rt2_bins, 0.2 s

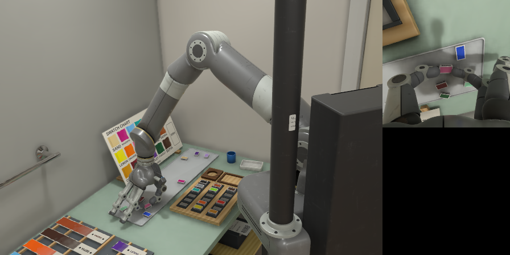R 507 383 13, -5 10 -99, -42 90 11, 23, tips 0 -26 158, 30 118 163, 0 21 160, -30 122 159. Base. Camera -659 500 843, 88 -23 -41, -28 -96 -6

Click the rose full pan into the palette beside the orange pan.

0 128 128 129 128 128 128 224 128 130 128 128 126 129 128 127 128 128 124 131 128 128 128
